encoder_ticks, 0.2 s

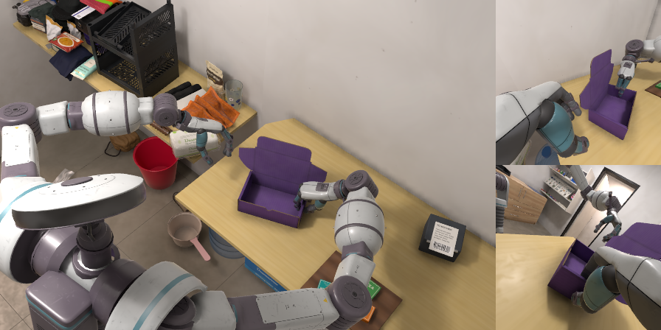R joints 72 38 -67 65 120 -78 -91, 731 -172 937, -2 26 -96, -25 93 26, 0, tips 21 43 153, 25 69 154, 9 57 76. L joints 75 58 -74 106 82 -42 30, 675 147 1046, -14 -44 -89, -93 38 -4, 49, tips 21 -23 153, 30 -93 154, 6 -92 154. Torso joints 550. Base. Camera -294 -599 2486, 53 34 -77, 57 -82 3
2866,2478,1284,2786,3417,1166,1011,0,21,43,153,25,69,154,9,57,76,2907,2708,1211,3253,2986,1572,2388,49,21,-23,153,30,-93,154,6,-92,154,550,0,0,2048

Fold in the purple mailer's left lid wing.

2863,2470,1280,2771,3415,1162,1005,0,22,51,150,26,64,152,9,56,78,2893,2702,1223,3241,2927,1607,2509,50,22,-23,153,30,-93,155,6,-93,154,549,0,0,2048
